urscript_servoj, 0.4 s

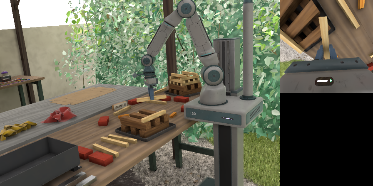R joints 55 13 -9 132 3 36 -28, 218 -315 155, -1 0 -100, -62 -78 0, 19. Torso joints 548. Base. Camera 1495 692 585, -74 -63 -24, -63 77 -9
servoj([0.9565, 0.2216, -0.1609, 2.3041, 0.0539, 0.6241, -0.4877])
rq_move(211)
set_torso([0.548])
set_base([0.000, 0.000, 0.0000])

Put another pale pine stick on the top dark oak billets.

servoj([0.8882, 0.2429, -0.0515, 2.2773, 0.0215, 0.6230, -0.5976])
rq_move(227)
set_base([0.000, 0.000, -0.0003])
